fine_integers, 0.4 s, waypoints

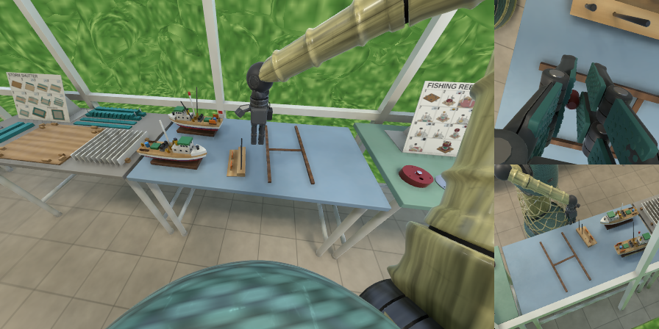R 668 -146 1006, -1 0 -100, 98 -20 0, 13. Base. Camera 131 -14 1408, 70 -12 -71, -16 -99 0
66831,-14569,100611,-24353,-19840,113,1259,0,0,0

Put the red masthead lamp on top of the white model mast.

71565,-817,104559,-21666,-22738,-23,0,-16,2,1
